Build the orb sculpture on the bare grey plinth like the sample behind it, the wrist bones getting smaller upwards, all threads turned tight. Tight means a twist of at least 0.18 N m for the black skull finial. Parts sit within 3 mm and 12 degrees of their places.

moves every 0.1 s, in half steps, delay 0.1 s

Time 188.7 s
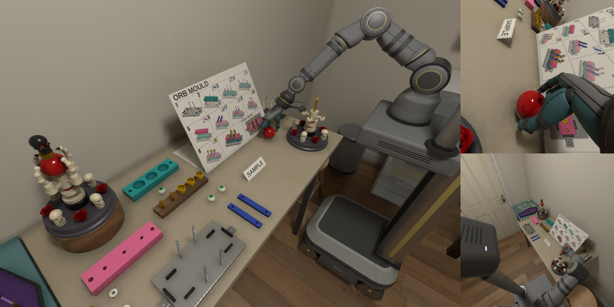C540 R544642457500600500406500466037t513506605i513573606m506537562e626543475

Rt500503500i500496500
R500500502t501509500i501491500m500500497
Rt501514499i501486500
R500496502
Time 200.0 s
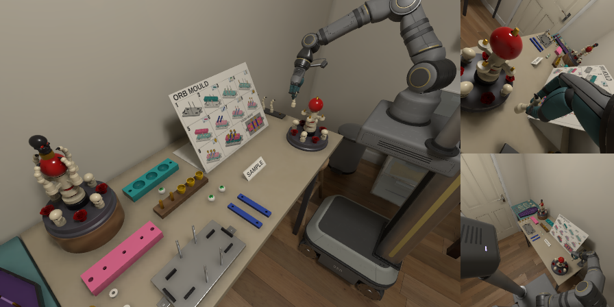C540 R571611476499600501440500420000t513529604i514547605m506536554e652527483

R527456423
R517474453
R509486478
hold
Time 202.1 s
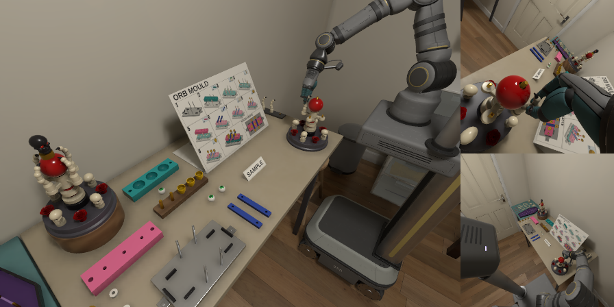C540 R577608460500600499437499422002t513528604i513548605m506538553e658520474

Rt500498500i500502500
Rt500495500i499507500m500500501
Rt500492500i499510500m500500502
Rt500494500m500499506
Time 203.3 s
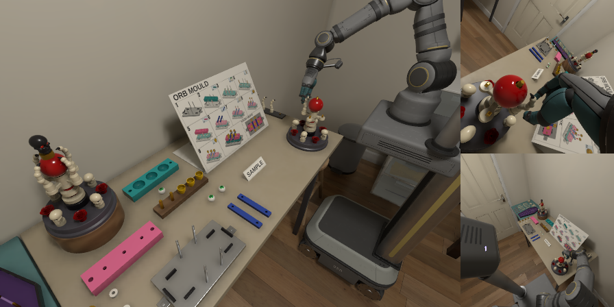C540 R576606461500600499437499422016t513519604i513560605m505536562e657520474

R435536627500498500500
R430556648
R427568659502496500500
R428572661
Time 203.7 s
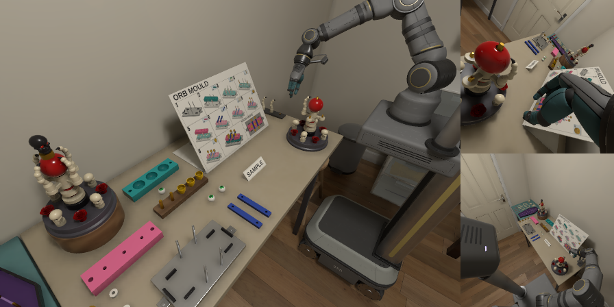C540 R567608477500600498438499422016t513519604i513560605m505536562e650529484

R430570652
R436564639502498502500
R450550611502498502500
R466538582
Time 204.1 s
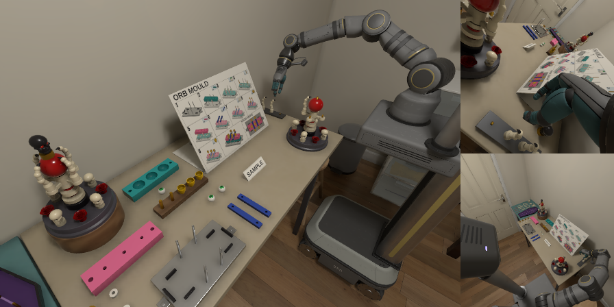C540 R555619501500600499439499421016t513519604i513560605m505536562e636551492

R481522549
R491510524502500500500
hold
R501500504502500500500
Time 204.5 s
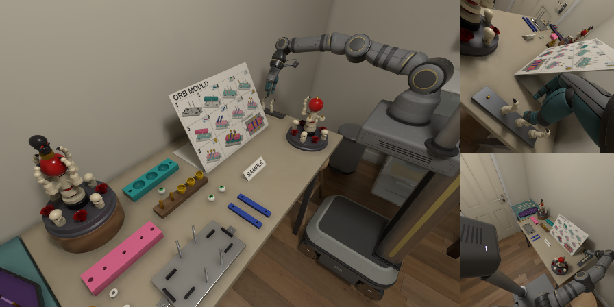C540 R551624512500600499440499420016t513519604i513560605m505536562e627568490

hold
hold
R511510492t500499500i500501500
R520522487
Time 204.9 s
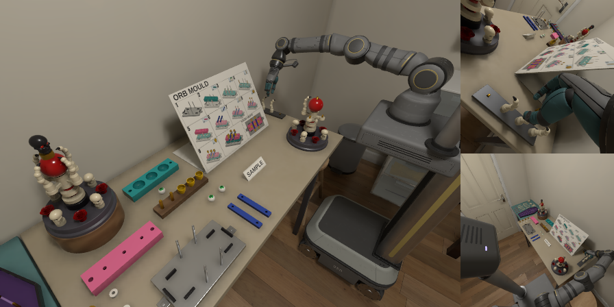C540 R551624512500600500440500420016t513519604i513560605m505536562e627568490

R522540486
R515554492
R508558497
R502554498
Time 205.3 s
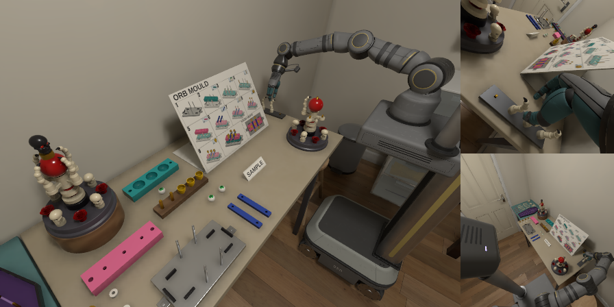C540 R553630510500600500440500420018t513518604i513561605m505536562e631564492

R502538500
hold
hold
hold
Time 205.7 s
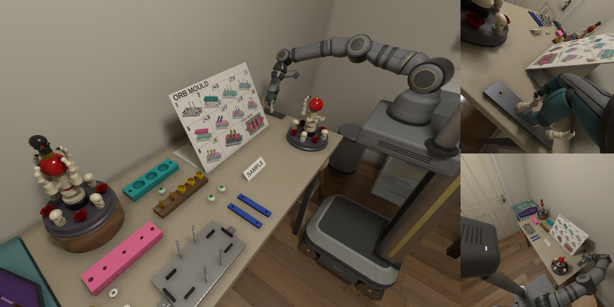C540 R554636510500600500440500420018t513518604i513561605m505536562e630568493

hold
Rt500503500i500497500
Rt500505500i500495500
Ri500495500
Rt500504500i500495500
Rt500504500i500495500
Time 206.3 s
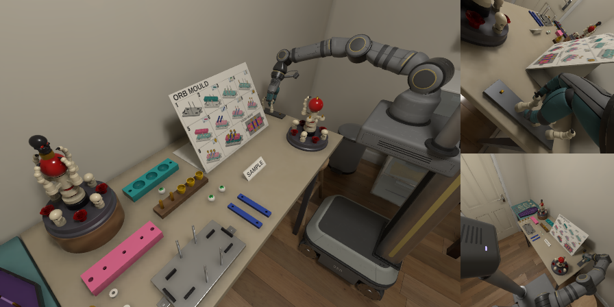C540 R554636510500600500440500420012t513522604i513557605m505536562e630568493

Ri500495500
Rt500504500i500494500
Rt500504500i501494500
Rt500504500i501494500
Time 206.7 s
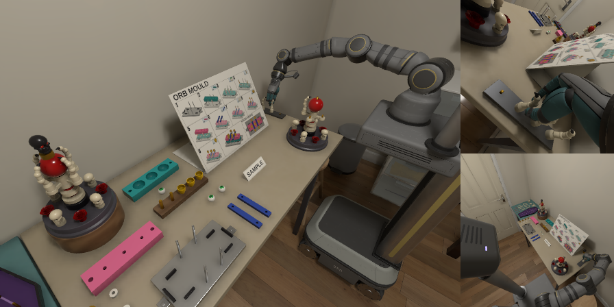C540 R554636510500600500440500420005t513526604i513551606m505536562e630568493

Rt500504500i501494500
Rt500502500i500496499
Rt500506498i501493497m500500499
Rt501510497i502489495m500500497
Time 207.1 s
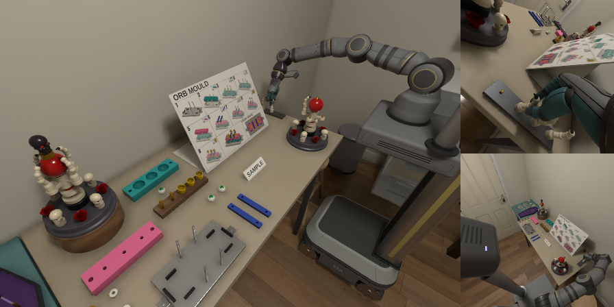C540 R554636510500600500440500420002t513528605i513548607m505536562e630568493

Rt501512495
Rt501512496m500500497
Rm500500497
Rt501509497e492490489
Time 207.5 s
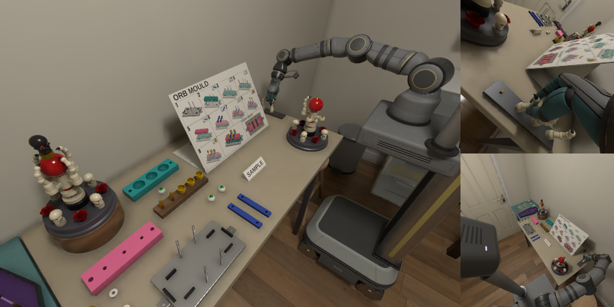C540 R554636510500600500440500420000t513529604i514547606m505536559e630568493

Re487486484
Rm500500497e483484478
R500496500e482484476
R500482502
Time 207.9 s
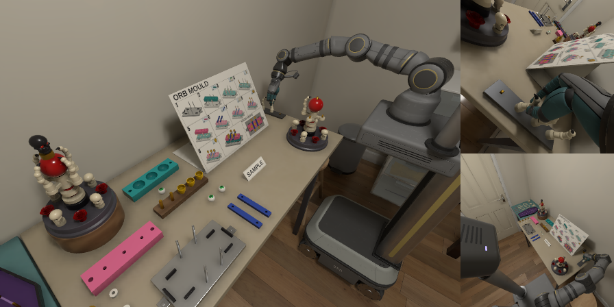C540 R554636510500600500440500420000t513529604i514547605m505536557e629567491

R502462500500502500500m500501498
R509434495500508500500
R519412489500518500500
R535396478500532500500
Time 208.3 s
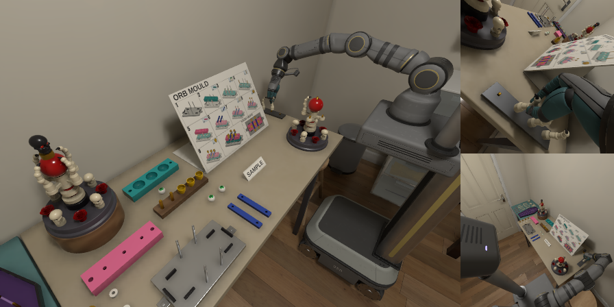C540 R554632510500600500439500421001t513529604i514547605m505537554e628562489

R548390468500544500500
R557394463500552500500
R561402460500556500500
R558412459498556500500
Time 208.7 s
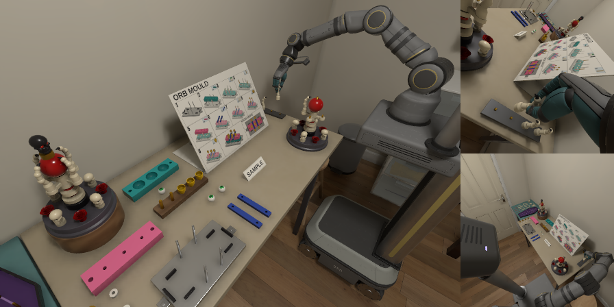C540 R559616506500600500424500434001t513529604i514547605m505538553e637539485

R556422459498556498500
R552430460498556498500
R550438460500556498500t502510497m500500499
R547446460500558500500
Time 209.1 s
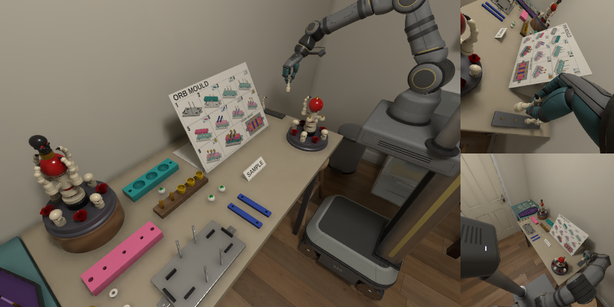C540 R568603500500600500408500461001t513529604i514547605m505538553e649522473

R543452461500558500500
R541460461500558500500
R539466462498556500500
R537472462498556500500
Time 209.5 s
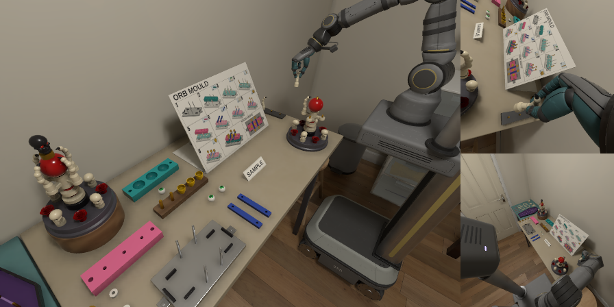C540 R575595493500600500400500491001t513529604i514547605m505538553e659513459

R532478461498556500500
R530484461500558500500
R528488461500558500500
R527492464500558500500
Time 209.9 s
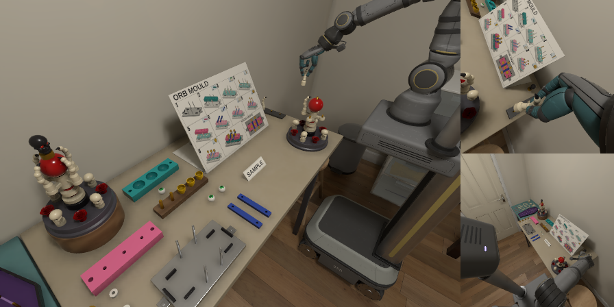C540 R581591487500600500402500522001t513529604i514547605m505538553e667510447

R527496464500558500500
R525498464500558500500
R526498462498558500500
R527500464498558500500
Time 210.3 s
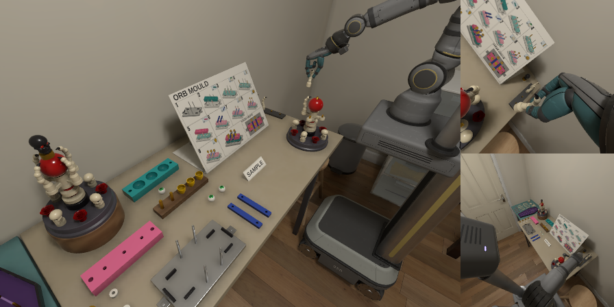C540 R585590481500600500414500550001t513529604i514547605m505538553e672510438

R527500464500560500500
R525500466500560500500
R525500464500560500500
R525500464500558500500
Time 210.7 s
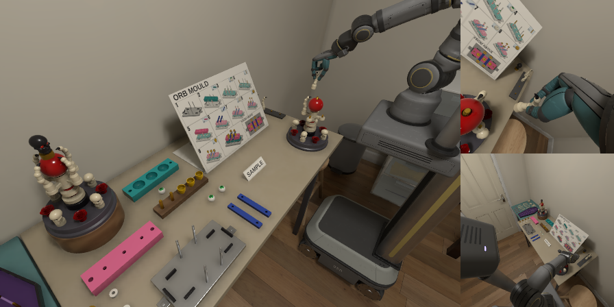C540 R589590475500600500434500575001t513529604i514547605m505538553e674512427

R527500464500558500500e498520450
R524500462498558500500e499514466
R525500464498558500500e499510480
R525500464498558500500e495504493
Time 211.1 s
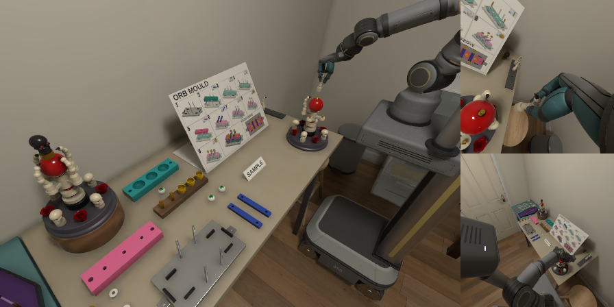C540 R593590469500600501460499592001t513529604i514547605m505538553e674515418

R527500464500558500500e491502497
R525500464500558500500e487496508
R523502462500558500500e481496511
R519506463500558500500
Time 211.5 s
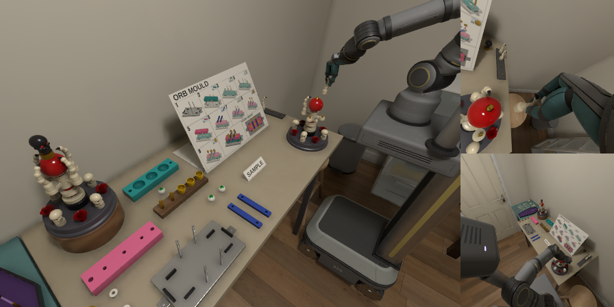C540 R597590463499600500491500600001t513529604i514547605m505538553e673516417

R515512463500558498500
R506520461500558498500e453504495
R500526460498558500500e445508494
R490536459498556500500e435516484
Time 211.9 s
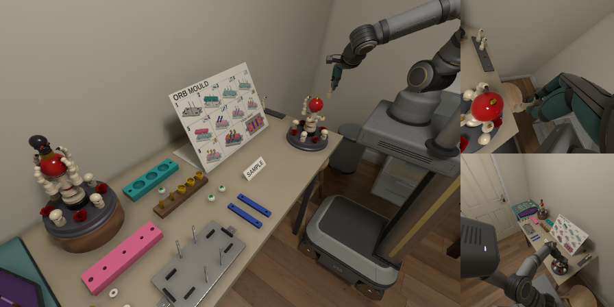C540 R600592456500600501522499598001t513529604i514547605m505538553e668516417

R484542460498556500500e429530470
R478546463498550500500e427540461
R477546469498542500500e435542461
R483534480498528500500e455532472
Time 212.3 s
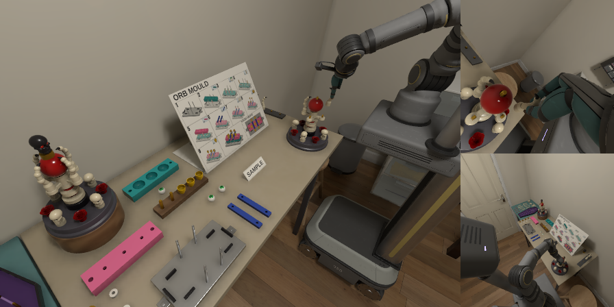C540 R598598450500600501550500586001t513529604i514547605m505538553e658520413

Re476518486
hold
Rt503510497
hold
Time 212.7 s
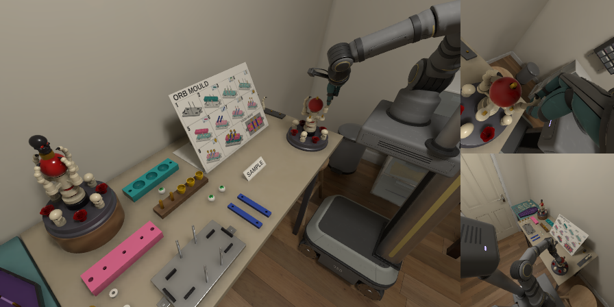C540 R596602447500600500561500580001t513529604i514547605m505538553e652524409

hold
R497506507498498498500
R493512509495496497500
R493520509495496497500
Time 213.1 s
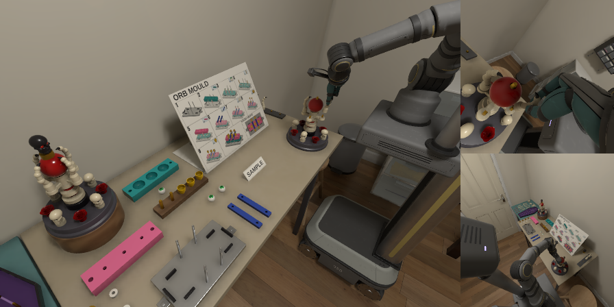C540 R595602447500600500560500580001t515529604i514547605m505538553e652524409

R495524507
R499526504
R500524502
R500516502t500510497
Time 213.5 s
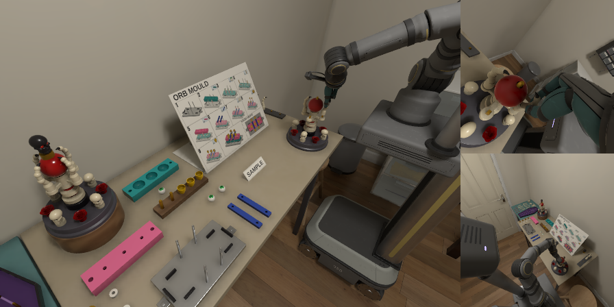C540 R595606448501600498559501581001t515529604i514547605m505538553e650525409

hold
hold
hold
hold
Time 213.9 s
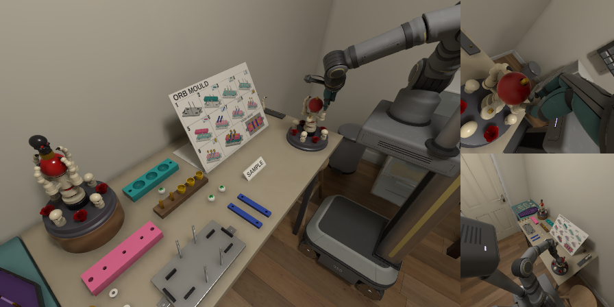C540 R595608448501600498559501581001t515529604i514547605m505538553e649526408

Rt500505498i500495498
Rt501500500i500499500
Rt500499500i500501500
Rt500498500i500501500
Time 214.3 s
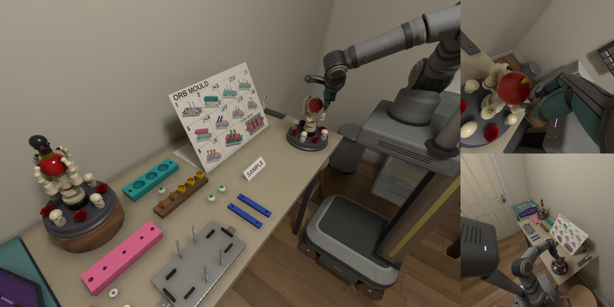C540 R595608448501600498559501581002t515528604i513548606m505538553e649526408

Rt500498500i500502500
Rt500497500i500503500
Rt499492500i499510500m500499504
hold
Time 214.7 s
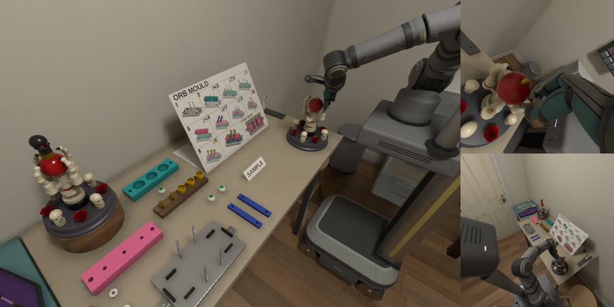C540 R595608448501600498559501581006t514525604i514550606m505538553e649526408

Rt499495500m500499507
Rt499498500
Rm500501503
Rm500500502
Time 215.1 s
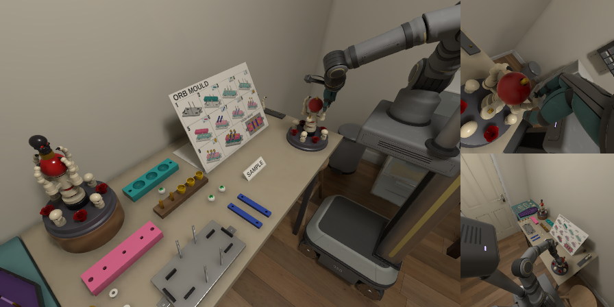C540 R595608448501600498559501581016t513519604i513559606m505536560e649526408

R506490499m500500502
R517474491m500500502
R519446493500488500500m500500502e544464526
R512418500500470500500e560450545
R496404517500450500500
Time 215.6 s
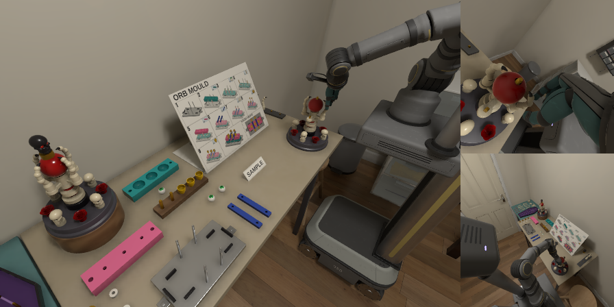C540 R596605446501600498558501581016t513519604i513559606m505536562e652524409

R481410533500436500500
R469428547500426500500
R460448559500422500500e535464582
R453468566502420500500e525470585
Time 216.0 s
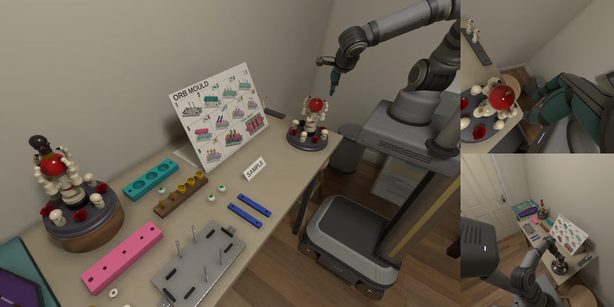C540 R595590450501600498532501595016t513519604i513559606m505536562e662516419

R448482571502422500500e518476588
R446494573502420500500e514482579
R446498573500420502500
R447500575500420502500
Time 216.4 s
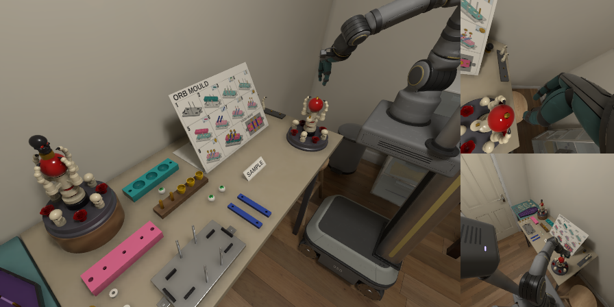C540 R587586460502600499489501599016t513519604i513559606m505536562e665511433

R447500575500420502500
R445500575500422502500
R445500577500422502500
R445500577500422502500
